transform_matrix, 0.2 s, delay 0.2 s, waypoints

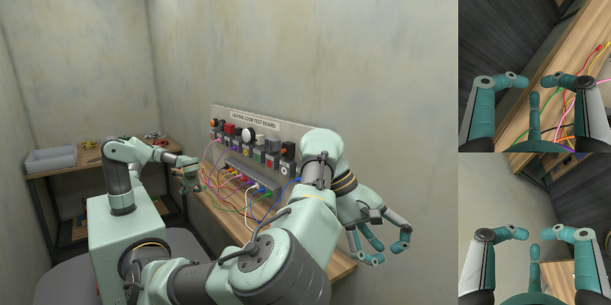R 444 -475 284, 30 -51 -81, -41 70 -59, 22, tips 0 -19 133, 16 9 133, -16 10 132. L 384 486 38, 14 58 -80, 20 78 59, 22, tips 0 19 133, 16 -10 133, -17 -10 132. Base. Camera -13 -690 640, 45 84 -31, 87 -49 -4
right matrix: -0.862 -0.409 0.298 0.444 -0.506 0.697 -0.507 -0.475 0.000 -0.588 -0.809 0.284; gripper: 0.022; thumb: 0.000 -0.019 0.133; index: 0.016 0.009 0.133; middle: -0.016 0.010 0.132
left matrix: -0.970 0.198 0.142 0.384 0.244 0.780 0.576 0.486 0.003 0.594 -0.805 0.038; gripper: 0.022; thumb: 0.000 0.019 0.133; index: 0.016 -0.010 0.133; middle: -0.017 -0.010 0.132
base: 0.000 0.000 0.000

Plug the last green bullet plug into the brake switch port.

right matrix: -0.856 -0.418 0.303 0.444 -0.516 0.694 -0.501 -0.476 -0.001 -0.586 -0.811 0.284; thumb: 0.000 -0.020 0.133; index: 0.017 0.010 0.132; middle: -0.018 0.010 0.132
left matrix: -0.972 0.188 0.139 0.449 0.234 0.786 0.572 0.480 -0.001 0.589 -0.808 0.019; gripper: 0.023; index: 0.017 -0.009 0.132; middle: -0.017 -0.010 0.133
base: 0.000 -0.001 0.000
